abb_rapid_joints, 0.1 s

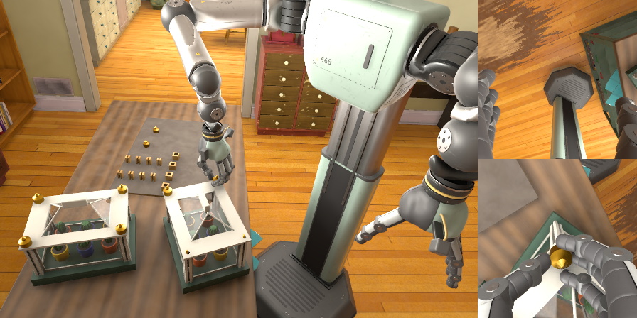R joints 86 40 -105 115 -72 -8 53, 433 -157 167, -2 7 -100, -35 93 7, 20, tips 0 -15 144, 23 8 143, 0 22 147, -23 8 143. L joints 144 61 -140 116 -80 21 -110, 448 383 377, -1 0 -100, 40 -92 0, 126, tips 0 76 145, 23 -74 147, 0 -74 147, -23 -74 147. Torso joints 927. Base. Camera 931 440 847, -56 -56 -61, -74 67 6
T_ROB_R: MoveAbsJ [85.7,40.3,-104.7,115.0,-72.0,-8.1,52.8], vmax, fine, tool0;
T_ROB_R: g_MoveTo 19.9;
T_ROB_R: Set_thumb [0.0,-15.3,143.8];
T_ROB_R: Set_index [23.0,7.6,143.4];
T_ROB_R: Set_middle [0.0,22.3,147.2];
T_ROB_R: Set_ring [-23.0,8.5,143.4];
T_ROB_L: MoveAbsJ [144.3,60.5,-140.1,115.9,-79.7,21.3,-110.0], vmax, fine, tool0;
T_ROB_L: g_MoveTo 126.1;
T_ROB_L: Set_thumb [0.0,75.7,144.9];
T_ROB_L: Set_index [23.0,-74.1,146.5];
T_ROB_L: Set_middle [0.0,-74.1,146.5];
T_ROB_L: Set_ring [-23.0,-74.1,146.5];
Set_torso [926.7];
Set_base [0.0,0.0,0.0];

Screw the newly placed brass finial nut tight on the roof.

T_ROB_R: MoveAbsJ [84.4,41.0,-103.1,116.1,-72.8,-9.8,67.5], vmax, fine, tool0;
T_ROB_R: g_MoveTo 4.9;
T_ROB_R: Set_thumb [0.0,-3.0,139.1];
T_ROB_R: Set_index [23.0,6.6,143.4];
T_ROB_R: Set_middle [0.0,1.3,140.2];
T_ROB_R: Set_ring [-23.0,7.5,143.4];
Set_base [0.0,-0.1,0.0];
